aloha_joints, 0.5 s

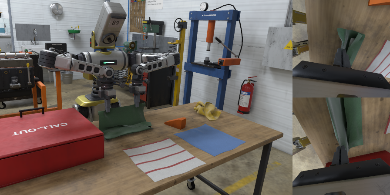R joints 105 39 -109 126 -88 76 -5, 343 -120 127, 4 0 -100, 100 0 4, 2. L joints 100 30 -102 121 91 -79 1, 343 70 127, 4 -1 -100, 100 0 4, 2. Torso joints 394. Base. Camera 1460 -672 573, -78 56 -28, 57 82 5
[1.741, 0.526, -1.789, 2.119, 1.586, -1.377, 0.010, 0.02, 1.831, 0.687, -1.897, 2.195, -1.540, 1.321, -0.093, 0.02, 0.394, 0.000, 0.000, 0.000]

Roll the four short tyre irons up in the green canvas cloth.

[1.757, 0.501, -1.768, 1.922, 1.585, -1.394, -0.157, 0.00, 1.852, 0.640, -1.884, 1.992, -1.522, 1.331, -0.246, 0.00, 0.393, 0.000, 0.000, 0.000]
